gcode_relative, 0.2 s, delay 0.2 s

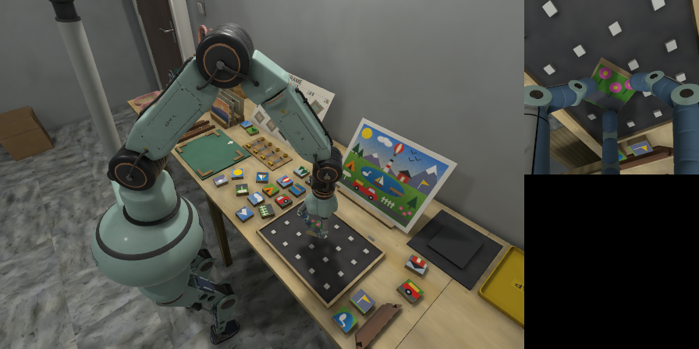R 377 -294 97, 0 0 -100, 59 -81 0, 43, tips 0 -26 145, 28 14 146, -28 14 146. Base. Camera -23 -651 805, 37 63 -69, 85 -53 -4

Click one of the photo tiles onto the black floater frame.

G91 G1 X0.0 Y0.0 Z0.0 A0.0 B0.0 C0.0 S28.2
M100 (base) 3.3 -3.5 0.0
